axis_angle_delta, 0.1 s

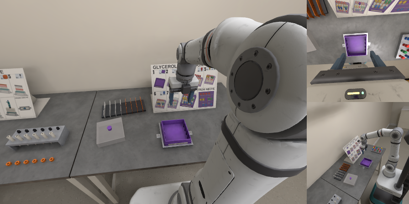R 436 -39 1026, 0 -1 -100, 2 -100 1, 76. Base. Camera 6 140 1439, 73 -9 -68, -12 -99 0

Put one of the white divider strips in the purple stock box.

position: 2.2 4.8 -1.2; rotation: 0.70 -0.08 0.71 0.7; gripper: 3.6
base: 0.0 0.0 0.0
